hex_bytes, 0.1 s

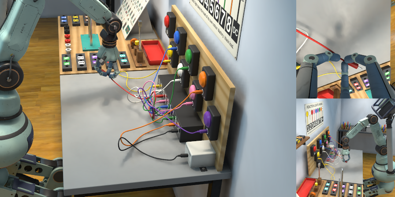R -147 885 1654, -8 99 8, -72 -11 69, 10, tips 0 -23 135, 8 1 135, -8 2 135. Base. Camera 988, 2 52 86, 100 -4 0

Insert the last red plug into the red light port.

76A84F78B7F77F588CF0E800800800800800800800800800800800800
